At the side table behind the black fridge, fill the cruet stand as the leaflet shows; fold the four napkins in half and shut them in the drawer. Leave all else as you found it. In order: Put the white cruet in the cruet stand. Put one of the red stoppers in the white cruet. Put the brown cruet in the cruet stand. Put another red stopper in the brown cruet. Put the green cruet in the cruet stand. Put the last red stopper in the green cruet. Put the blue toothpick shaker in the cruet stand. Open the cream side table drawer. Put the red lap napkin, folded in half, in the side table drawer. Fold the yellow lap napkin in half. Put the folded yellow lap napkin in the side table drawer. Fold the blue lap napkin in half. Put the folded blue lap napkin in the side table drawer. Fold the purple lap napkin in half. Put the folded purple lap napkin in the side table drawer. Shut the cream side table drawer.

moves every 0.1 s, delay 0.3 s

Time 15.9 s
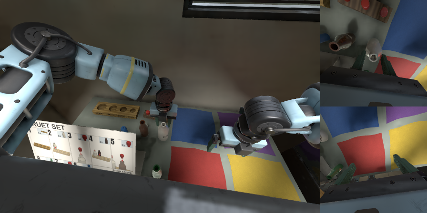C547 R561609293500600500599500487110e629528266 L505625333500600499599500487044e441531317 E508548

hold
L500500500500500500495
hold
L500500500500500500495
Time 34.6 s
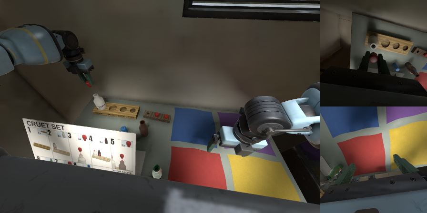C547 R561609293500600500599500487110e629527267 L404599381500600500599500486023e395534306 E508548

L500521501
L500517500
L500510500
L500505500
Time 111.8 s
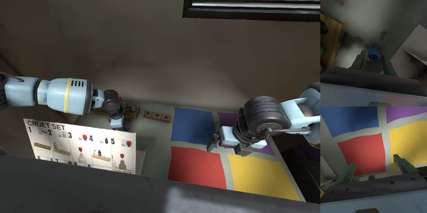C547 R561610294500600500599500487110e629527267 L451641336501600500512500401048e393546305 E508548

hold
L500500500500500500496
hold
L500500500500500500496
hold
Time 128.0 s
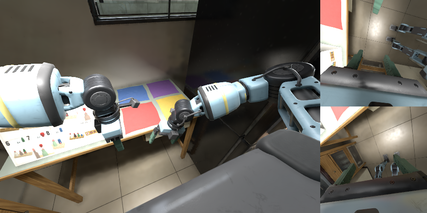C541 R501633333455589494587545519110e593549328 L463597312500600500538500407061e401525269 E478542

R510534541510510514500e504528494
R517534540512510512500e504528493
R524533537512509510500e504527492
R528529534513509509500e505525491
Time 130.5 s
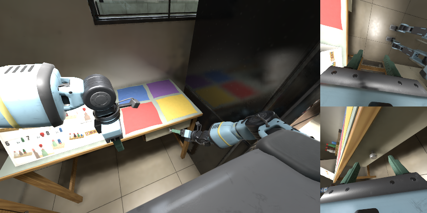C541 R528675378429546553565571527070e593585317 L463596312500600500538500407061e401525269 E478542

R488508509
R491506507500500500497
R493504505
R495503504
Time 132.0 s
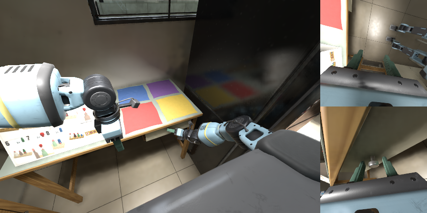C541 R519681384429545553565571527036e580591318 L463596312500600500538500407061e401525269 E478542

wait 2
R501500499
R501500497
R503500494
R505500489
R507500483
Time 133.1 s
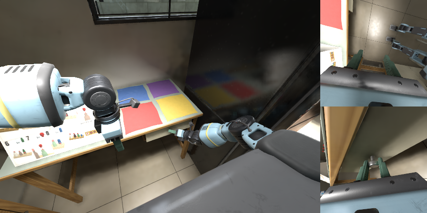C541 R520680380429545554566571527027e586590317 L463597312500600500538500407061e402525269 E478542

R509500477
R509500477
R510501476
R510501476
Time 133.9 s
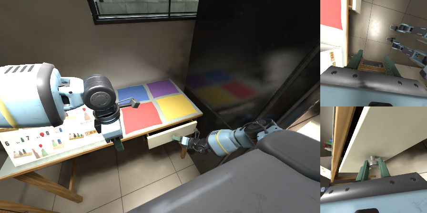C541 R526680367429545555566570527027e598589312 L463597312500600500538500407061e402525269 E478542

R510501476
R510501475
R510501476
R510501476
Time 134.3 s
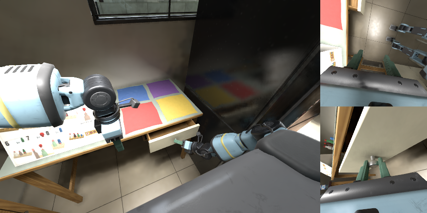C541 R529680360429545555566570527027e602589310 L463597312500600500538500407061e402525269 E478542

R510501476
R510501476
R510501476
R510501476
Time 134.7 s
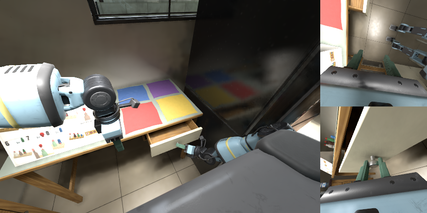C541 R532680352429545555566570527027e607588307 L463597312500600500538500407061e402525269 E478542

R510501475
R510501476
R509501479
R507501482
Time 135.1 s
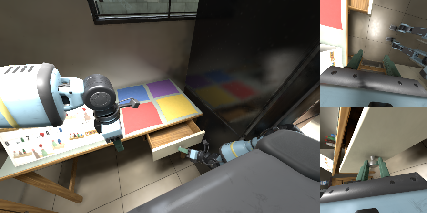C541 R535680345429545555566570527027e610588304 L463597312500600500538500407061e402525269 E478542

R506501486
R505501488
hold
hold
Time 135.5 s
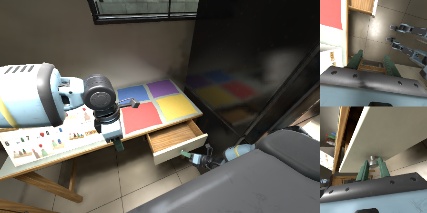C541 R537680340429545555566570527027e612587303 L463597312500600500538500407061e402525269 E478542

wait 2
R504501490
R505501489
R505501487
R506501487
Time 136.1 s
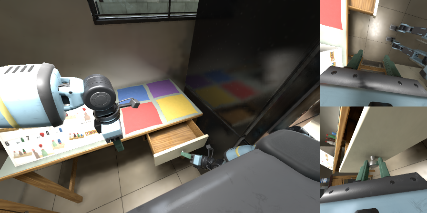C541 R537680339429545555566570527027e613587303 L463597312500600500538500407061e402525269 E478542

R506501486
R506501487
R506501487
R506501487
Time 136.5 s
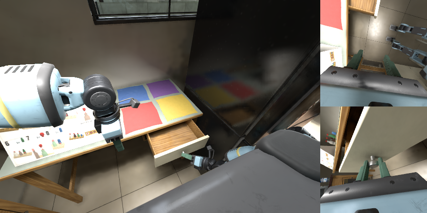C541 R538680337429545555566571527027e613587302 L463597312500600500538500407061e402525269 E478542

R506501487
R506501487
R506501487
R506501487
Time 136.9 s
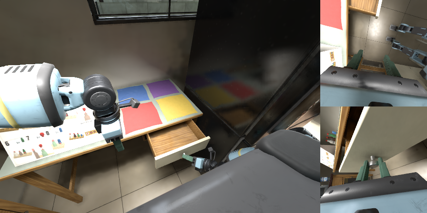C541 R539680335429545555565571527027e614587301 L463597312500600500538500407061e402525269 E478542

R506501486
R506501486
R506501487
R506501487
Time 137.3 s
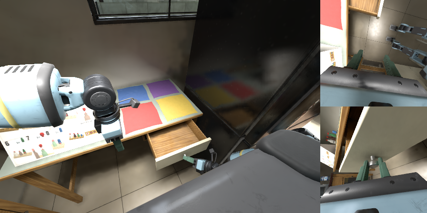C541 R540680333429545555565571527027e615587300 L463597312500600500538500407061e402525269 E478542

R506501487
R506501487
R506501487
R506501486
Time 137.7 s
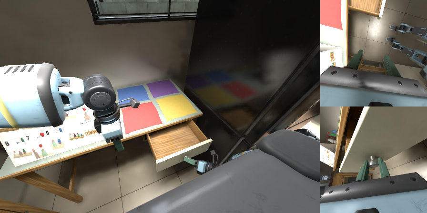C541 R541680330429545555565571527027e616587299 L463597312500600500538500407061e402525269 E478542

R506501486
R506500487
R506500487
R506500487
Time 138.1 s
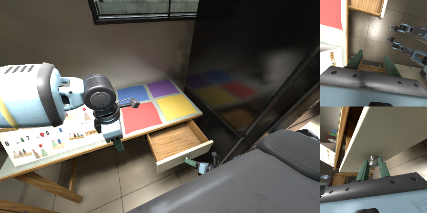C541 R542680328429544555565571527027e617587298 L463597312500600500538500407061e402525269 E478542

R506500487
R506500487
R506500487
R506500487
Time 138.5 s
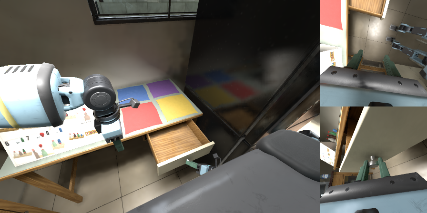C541 R543680325429545554565571527027e618587298 L463597312500600500538500407061e402525269 E478542

R506500487
R506500487
R506500487
R506500487
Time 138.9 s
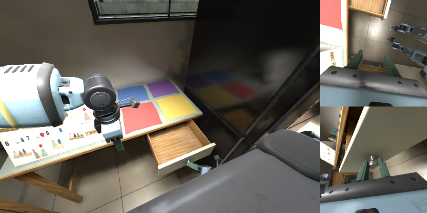C541 R544680323429545554565571527027e618587297 L463597312500600500538500407061e402525269 E478542

R506500487
R507500487
R507500487
R507500487
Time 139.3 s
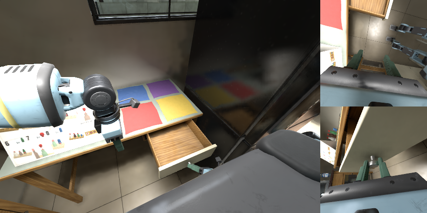C541 R545680321429545554565571527027e619587296 L463597312500600500538500407061e402525269 E478542

R506500487
R506500487
R506500487
R507500487
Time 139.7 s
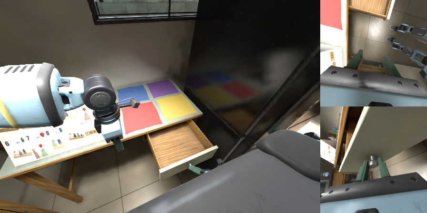C541 R546680318429545554565571527027e620587295 L463597312500600500538500407061e402525269 E478542

R507500487
R507500487
R506500488
R506500489
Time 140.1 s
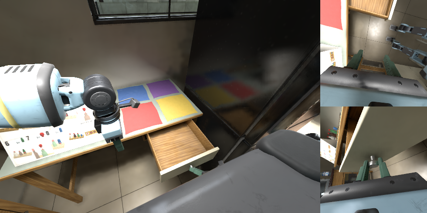C541 R547680316429545554565571527027e620587294 L463597312500600500538500407061e402525269 E478542

R506500490
R505500491
hold
hold
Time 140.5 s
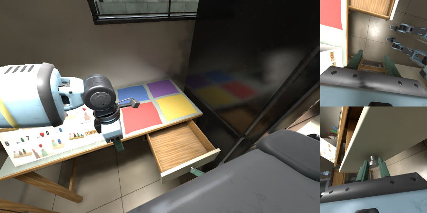C541 R547680314429545554565571527027e621587294 L463597312500600500538500407061e402525269 E478542

R500500499500500500500
hold
hold
R501500499
R500500500
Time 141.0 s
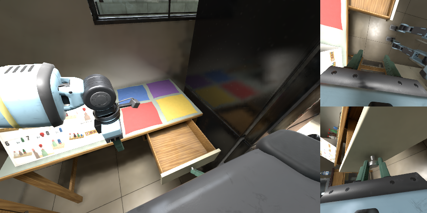C541 R547680314429544554565571527027e621587294 L463596312500600500538500407061e401525269 E478542

hold
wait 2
R500500500500500500533
hold
hold
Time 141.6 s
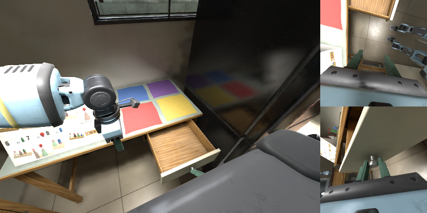C541 R547680314429545554565571527027e621587294 L463596312500600500538500407061e401525269 E478542

hold
hold
hold
hold
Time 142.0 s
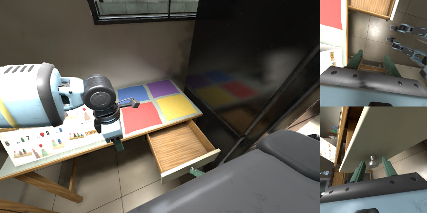C541 R547680314429545554565571527061e621587294 L463596312500600500538500407061e401525269 E478542

hold
R505496494 L495502499500498500500
R511491488499500500500 L489506499500496500500
R516485485 L482510498500494500500
R514479485499499500500 L475513497500492500500
R499474483498499504500 L468517495500489500500
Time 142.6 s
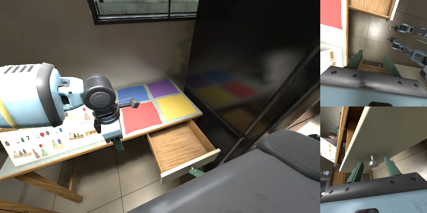C541 R549679313429545554565571527060e623585293 L462597311500600500539500408061e400525268 E478542

R481471481497499509500 L463520495500487500500e477508483
R467473481496498512500 L461521495500487500500e478507482
R460476484495498513500 L461521495500487500500
R456477487494498513500 L462521495500486500500
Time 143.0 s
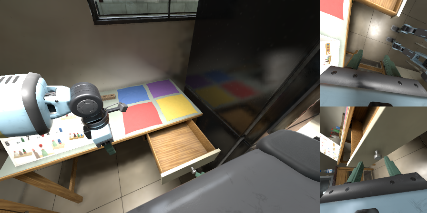C541 R551669306427543552562574526060e628578291 L450604310500600500552500415061e391529262 E478542

R456477489494497512500e489510508 L462520495500486500500
R456475492494496512500e487510510 L466518496500488500500
R456475494494495512500e487510510 L472515497500490500500
R455476496493494511500e485510511 L481511497500493501500
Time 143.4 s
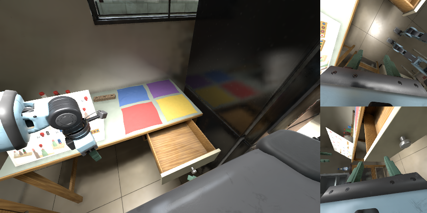C541 R533658299418533547546586520060e625582293 L433613307500600500569500427061e381533253 E478542

R455476499493493510500e484508513 L488506499500496501500
R456478502493491508500e482506515 L494503499500498500500
R455479504493490507500e480505518
R455480507493489505500 L500500500
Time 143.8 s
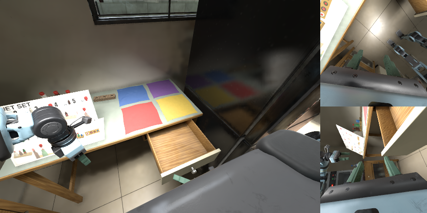C541 R514647297410522538529595514060e618586298 L422619306500600500577500437061e378536249 E478542

R455482509493488503500
R456485513492488501500
R457487515492487498500
R458489518492487494500e468489527
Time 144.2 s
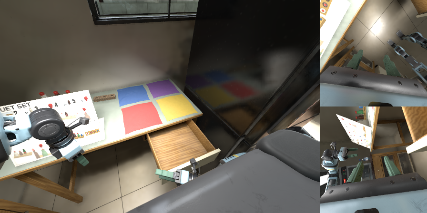C541 R494638298404517521519598507060e608588306 L421619306500600500578500438061e377536249 E478542

R460490521492489491500e465485528
R464492523493491488500e464479528
R468493523493492487500e462472528
R473493523493493486500
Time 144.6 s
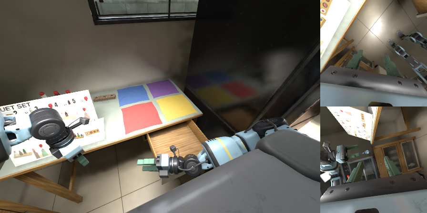C541 R475633305403523500523597499060e595584317 L421619306500600500578500438061e377536249 E478542

R477494524493495484500
R480494524493498484500
R482493523494500484500
R486494521494501483500
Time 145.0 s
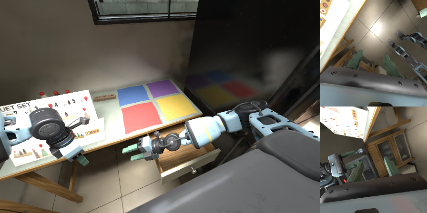C541 R461630315410541486543590493060e578570329 L421619306500600500578500438061e377536249 E478542

R488493519495502483500
R490494518496503483500
R492493517496504484500
R494494515496505484500
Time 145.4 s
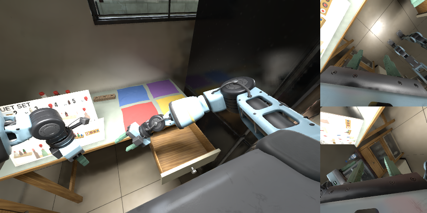C541 R454627325423561480564576485060e562553333 L421619306500600500578500438061e377536249 E478542

R495494514497506484500
R496494513497507484500
R497495512498507484500
R499495510499508484500
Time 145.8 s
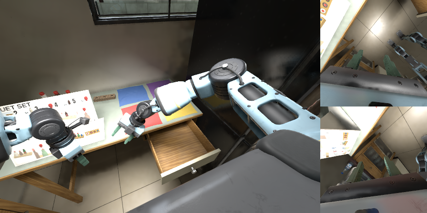C541 R451624332439577481579557476060e548540332 L421619306500600500578500438061e377536249 E478542

R500495509499509485500
R500496508500509485500
R501497507500509485500e477493490
R501497506501509485500e480499492
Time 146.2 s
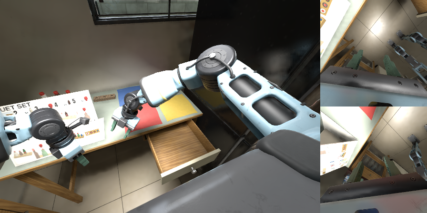C541 R450622337457589484587536465060e537532328 L421619306500600500578500438061e377536249 E478542

R501499505502509485500e481502492
R501499503503510486500e481502491
R502499502504510487500e482502491
R502500502504509488500e484504492
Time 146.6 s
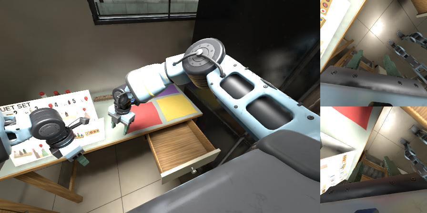C541 R450620340477597490587516453060e527531324 L421619305500600500578500438061e377536249 E478542

R502501501503507490500e487508495
R501499501502505493500
R501499501501503496500
R501501500501502498500e498504500
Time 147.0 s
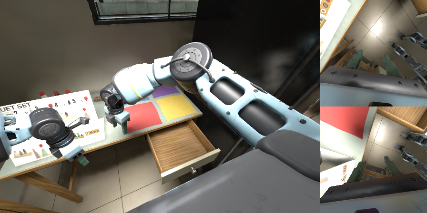C541 R451620341495600497581503441060e520533321 L421619305500600500578500438061e377536249 E478542

hold
R500500500500500500500
hold
hold
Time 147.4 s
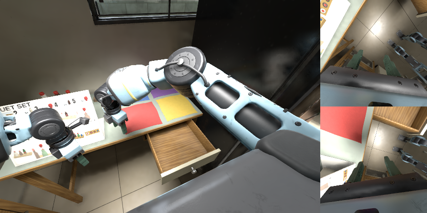C541 R451620341500600499578499438060e519534320 L421619306500600500578500438061e377536249 E478542

Le504489503
Le508479505
Le511476507
Le512476507
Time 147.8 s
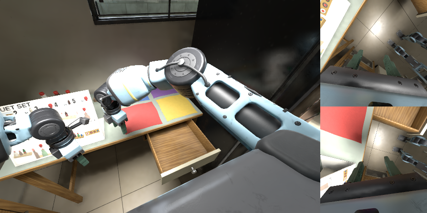C541 R451620341500600499578499438060e519534320 L421619305500600500578500438061e378534249 E478542

Le513477507
L500500500e514477507
L500500500e510485505
Le504494502
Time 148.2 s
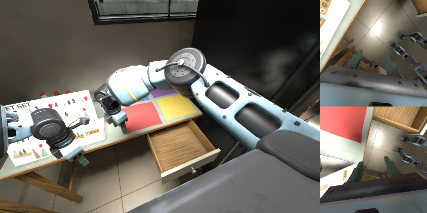C541 R451620341500600499578499438060e519534320 L421619306500600500578500438061e383524252 E478542

hold
hold
hold
B501500498
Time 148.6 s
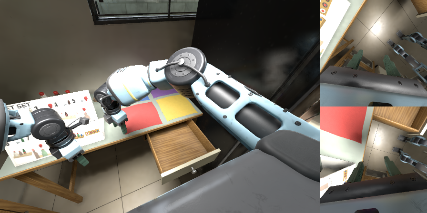C541 R451620341500600499578499438060e519534320 L421619306500600500578500438061e386520253 E478542

B507503491
B518507478
B531510463
B542513449
B550516440
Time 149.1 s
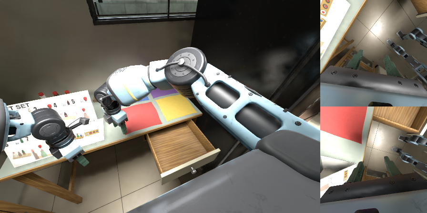C541 R451620341500600499578500438060e518534322 L420619306500600500578500438061e384520257 E478542

B555517433
B558518429
B558518429
B555517433
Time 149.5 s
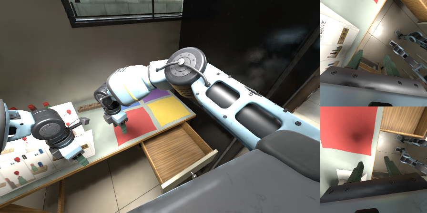C541 R451620341500600499578499438060e520534322 L421619306500600500578500438061e384520259 E478542

B550515440
B542513449
B531510461
B519506476
